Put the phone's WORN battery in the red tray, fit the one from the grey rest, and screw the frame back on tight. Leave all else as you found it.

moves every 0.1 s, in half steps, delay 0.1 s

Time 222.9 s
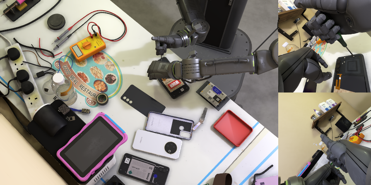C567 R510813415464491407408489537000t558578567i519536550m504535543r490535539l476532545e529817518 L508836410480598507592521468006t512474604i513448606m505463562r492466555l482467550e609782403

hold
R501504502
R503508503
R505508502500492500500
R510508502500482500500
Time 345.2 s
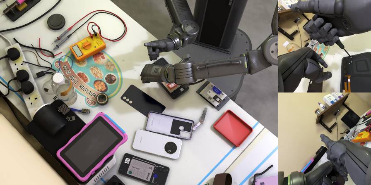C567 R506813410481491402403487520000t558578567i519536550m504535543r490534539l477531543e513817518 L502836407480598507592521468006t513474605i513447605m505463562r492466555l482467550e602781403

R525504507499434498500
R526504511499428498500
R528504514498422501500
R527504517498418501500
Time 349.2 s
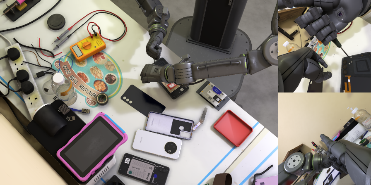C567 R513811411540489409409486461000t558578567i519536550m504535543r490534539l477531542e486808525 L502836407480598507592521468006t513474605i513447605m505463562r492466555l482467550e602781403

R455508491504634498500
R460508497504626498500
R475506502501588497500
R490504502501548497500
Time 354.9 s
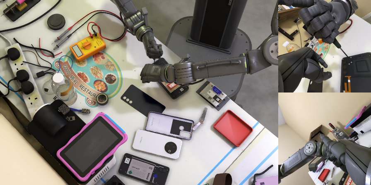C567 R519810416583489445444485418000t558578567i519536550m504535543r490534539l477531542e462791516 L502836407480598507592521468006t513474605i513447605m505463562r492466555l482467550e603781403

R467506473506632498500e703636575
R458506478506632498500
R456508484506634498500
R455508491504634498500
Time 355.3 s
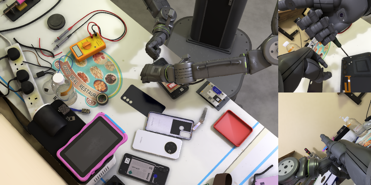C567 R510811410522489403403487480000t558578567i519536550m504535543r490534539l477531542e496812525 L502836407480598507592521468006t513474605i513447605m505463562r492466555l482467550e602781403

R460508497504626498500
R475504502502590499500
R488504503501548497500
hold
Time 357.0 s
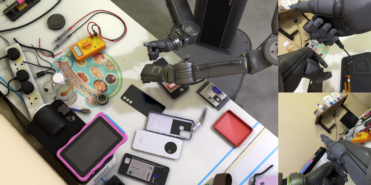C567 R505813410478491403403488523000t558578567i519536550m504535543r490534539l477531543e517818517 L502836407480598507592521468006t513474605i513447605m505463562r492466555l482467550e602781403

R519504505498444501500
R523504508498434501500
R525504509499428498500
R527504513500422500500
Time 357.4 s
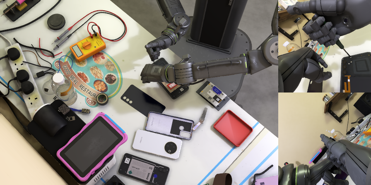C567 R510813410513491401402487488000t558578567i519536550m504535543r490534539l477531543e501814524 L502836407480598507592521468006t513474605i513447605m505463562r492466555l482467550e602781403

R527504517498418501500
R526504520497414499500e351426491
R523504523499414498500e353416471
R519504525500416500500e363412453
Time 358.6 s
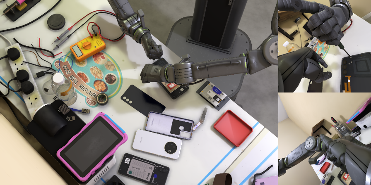C567 R520813422597491478477487404000t558578567i519536550m504535543r490534539l477531542e454781507 L502836407480598507592521468006t513474605i513447605m505463562r492466555l482467550e602781403

R499504518500450500500
R499504518500450500500
R499504518499452498500
R496504517501452497500
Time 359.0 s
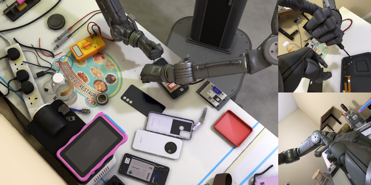C567 R520813426599491506505487401000t558578567i519536550m504535543r490534539l477531542e452778499 L502836407480598507592521468006t513474605i513447605m505463562r492466555l482467550e602781403

R495504515502454499500
R495504515502456499500
R495504513502464499500
R498500510500476500500
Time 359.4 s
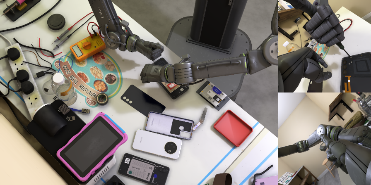C567 R519813429595492530529488405000t558578567i519536550m504535543r490534539l477531542e452777492 L502836407480598507592521468006t513474605i513447605m505463562r492466555l482467550e602781403

R500496506
R502492504
R501490502501498497500
R503490501
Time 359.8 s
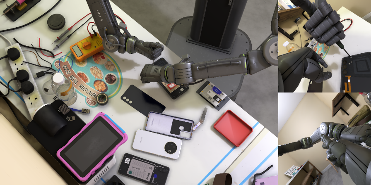C567 R518813429593491535534488407000t558578567i519536550m504535543r490534539l477531542e452776491 L502836406480598507592521468006t513474605i513447605m505463562r492466555l482467550e602781403

hold
hold
hold
R507496486498544501500
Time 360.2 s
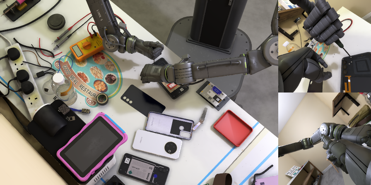C567 R519812429593491535534488407000t558578567i519536550m504535543r490534539l477531542e452776491 L502836406480598507592521468006t513474605i513447605m505463562r492466555l482467550e603781403

R512494471497586499500
R509494464499618498500
R503498462502626499500
R497502462504628500500e574592619
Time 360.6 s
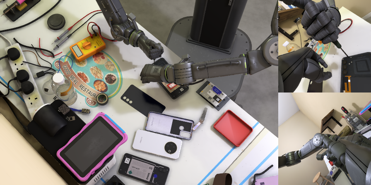C567 R520810421597489479477485404000t558578567i519536550m504535543r490534539l477531542e454781507 L502836407480598507592521468006t513474605i513447605m505463562r492466555l482467550e603781403

R491504463504628500500
R478506468506628500500
R467506473506632500500e698636573
R458508478506634498500e717620532
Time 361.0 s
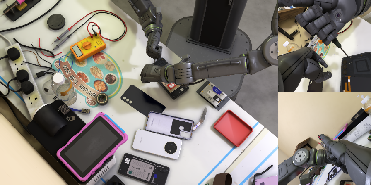C567 R516810413557489419418486445000t558578567i519536550m504535543r490534539l477531542e477802524 L502836407480598507592521468006t513474605i513447605m505463562r492466555l482467550e603781403

R456508484506634498500e724600486
R457508490504632498500e719576447
R460508497504626498500e695550418
R475506502501590497500
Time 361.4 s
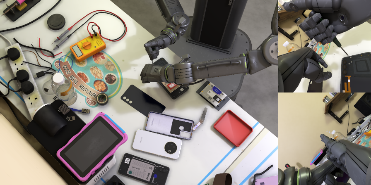C567 R505812410484490402402487517000t558578567i519536550m504535543r490534539l477531542e513817518 L502836407480598507592521468006t513474605i513447605m505463562r492466555l482467550e602781403

R491504504501548497500
R497504503
R499504503
R501504502
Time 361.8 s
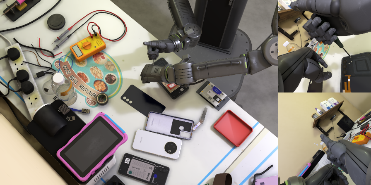C567 R503813410464491407408488537000t558578567i519536550m504535543r490534539l477531542e521818513 L502836407480598507592521468006t513474605i513447605m505463562r492466555l482467550e602781403

hold
R501502502
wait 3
R501504502
R503504503
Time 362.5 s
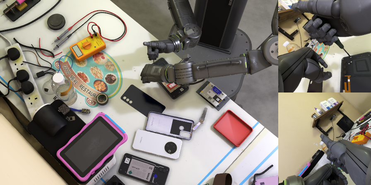C567 R503813410464491407408488537000t558578567i519536550m504535543r490534539l477531542e522818513 L502836407480598507592521468006t513474605i513447605m505463562r492466555l482467550e602781404

R505506502500492500500
R509504501498482501500
R512504502498470501500
R514504503497460499500
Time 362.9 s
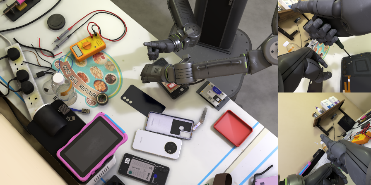C567 R504813410470491405406487531000t558578567i519536550m504535543r490534539l477531542e519818515 L502836407480598507592521468006t513474605i513447605m505463562r492466555l482467550e602781404

R517504504497452499500
R521504504497444499500
R525504507498434501500
R526504511500426500500
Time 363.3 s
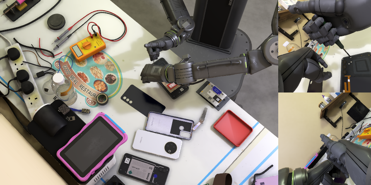C567 R508813410498491400401487503000t558578567i519536550m504535543r490534539l477531542e506815522 L502836407480598507592521468006t513474605i513447605m505463562r492466555l482467550e602781404

R525504513499422498500
R527504517499418498500e358438508
R526504520497416499500e355428489
R525504522497416499500e358418471
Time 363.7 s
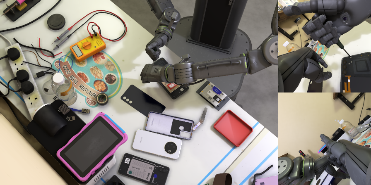C567 R514813412542491410410487459000t558578567i519536550m504535543r490534539l477531542e483805525 L502836407480598507592521468006t513474605i513447605m505463562r492466555l482467550e602781404

R520504522499418498500
R516504523502420499500
R512506523502428499500
R509504522502434499500
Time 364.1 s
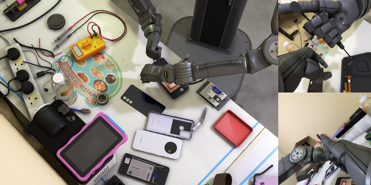C567 R518813416579491439438487422000t558578567i519536550m504535543r490534539l477531542e463791517 L502836407480598507592521468006t513474605i513447605m505463562r492466555l482467550e602781404

R507504521500442500500
R504504520499446498500
R501504519499450498500
R501504517501452497500
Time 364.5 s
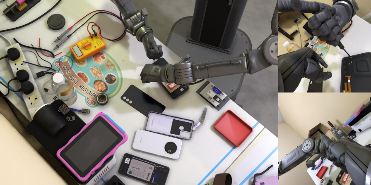C567 R520813420594491468467487406000t558578567i519536550m504535543r490534539l477531542e455783509 L502836407480598507592521468006t513474605i513447605m505463562r492466555l482467550e602781404

R501504517502452499500
R499504518502452499500
R499504518500452500500
R497504519499452498500
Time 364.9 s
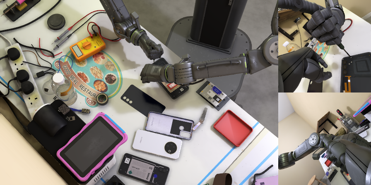C567 R520813424600491495494488401000t558578567i519536550m504535543r490534539l477531542e452778501 L502836407480598507592521468006t513474605i513447605m505463562r492466555l482467550e602781404

R496504517499452498500
R495504515502452499500
R495504513502456499500
R494504511502464499500
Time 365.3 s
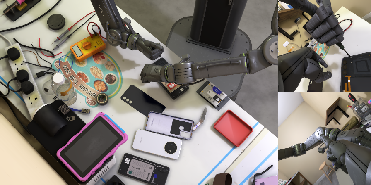C567 R519813428597491522521487403000t558578567i519536550m504535543r490534539l477531542e452777494 L502836407480598507592521468006t513474605i513447605m505463562r492466555l482467550e602781404

R497500508502476499500
R500496506
R502492504
R503490501
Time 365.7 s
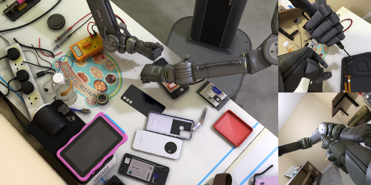C567 R519813429593491535534488407000t558578567i519536550m504535543r490534539l477531542e452777491 L502836407480598507592521468006t513474605i513447605m505463562r492466555l482467550e602781403

R503490501
hold
hold
hold
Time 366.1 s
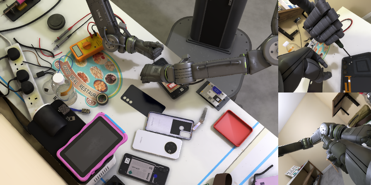C567 R519812429593491535534488407000t558578567i519536550m504535543r490534539l477531542e452776491 L502836407480598507592521468006t513474605i513447605m505463562r492466555l482467550e602781403

R507496486497542499500
R512494471497586499500
R511494463499618498500
R504498464502626499500
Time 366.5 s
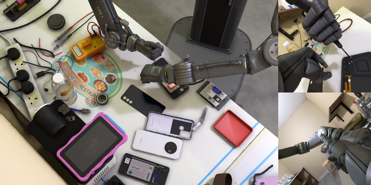C567 R520811425599490507505486401000t558578567i519536550m504535543r490534539l477531542e452778502 L502836406480598507592521468006t513474605i513447605m505463562r492466555l482467550e602781403

R497502462504628500500e572592620
R489504463504628500500
R480506467504630500500
R469506472506632500500e698636573
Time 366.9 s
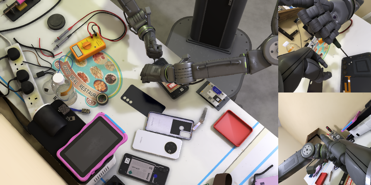C567 R518810415577488438437486424000t558578567i519536550m504535543r490534539l477531542e469797521 L502836407480598507592521468006t513474605i513447605m505463562r492466555l482467550e603781403

R458508478506634498500
R456508484506634498500
R455508491504632498500
R460508497503626497500
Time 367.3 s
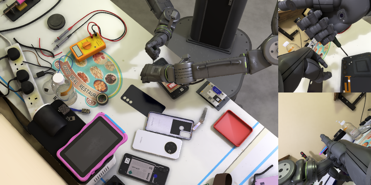C567 R509811410512489401401487490000t558578567i519536550m504535543r490534539l477531542e505815522 L502836407480598507592521468006t513474605i513447605m505463562r492466555l482467550e602781403

R475506502501590497500
R491504504501548497500
R497504503
R499504503
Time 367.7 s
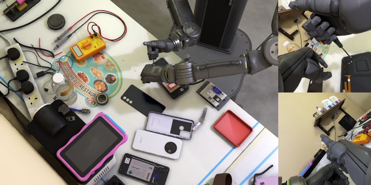C567 R503812410465490407408488536000t558578567i519536550m504535543r490534539l477531542e522818513 L502836406480598507592521468006t513474605i513447605m505463562r492466555l482467550e602781403

R501504502
R501504502
hold
hold
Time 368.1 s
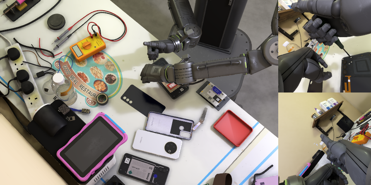C567 R503813410464490407408488537000t558578567i519536550m504535543r490534539l477531542e522818513 L502836406480598507592521468006t513474605i513447605m505463562r492466555l482467550e602781403

R501500502
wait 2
R501502502
R503504503
R505504502500492500500
R510504502500482500500
R512504502500470500500e453496526
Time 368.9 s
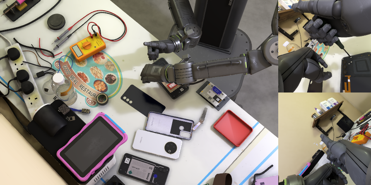C567 R503813410466491406407487535000t558578567i519536550m504535543r490535539l477531543e521818514 L502836407480598507592521468006t513474605i513447605m505463562r492466555l482467550e602781403

R514504503498460501500
R517504504497452499500
R519504505497444499500
R525504507497434499500
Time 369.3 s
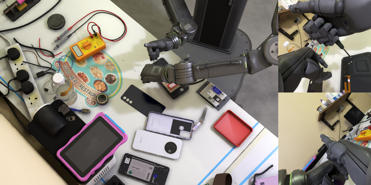C567 R507813410489491401402487512000t558578567i519536550m504535543r490535539l477531543e509816520 L502836407480598507592521468006t513474605i513447605m505463562r492466555l482467550e602781403

R526504511500428500500
R525504513500422500500
R527502517497418499500
R526502520497416499500
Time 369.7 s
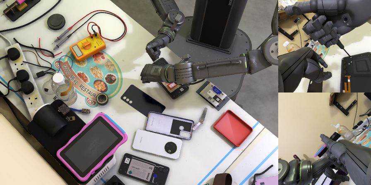C567 R512813411531491405405487471000t558578567i519536550m504535543r490535539l477531543e489809525 L502836407480598507592521468006t513474605i513447605m505463562r492466555l482467550e602781403

R523504523499416498500
R520504522500416500500
R516504523502420499500
R512504523502428499500
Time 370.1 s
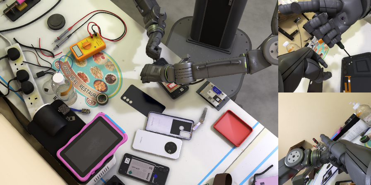C567 R517813415572491431430487430000t558578567i519536550m504535543r490534539l477531542e467795520 L502836407480598507592521468006t513474605i513447605m505463562r492466555l482467550e602781403

R509504522502436499500
R507504521500442500500
R504504520499446498500
R501504519501450497500
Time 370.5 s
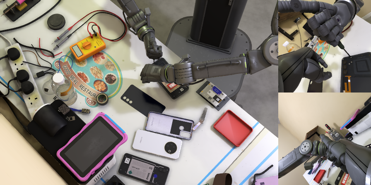C567 R520813419592491461460487409000t558578567i519536550m504535543r490534539l477531542e456784511 L502836407480598507592521468006t513474605i513447605m505463562r492466555l482467550e602781403

R501504517501452497500
R501504517502452499500
R501504517500452500500
R499504518499450498500
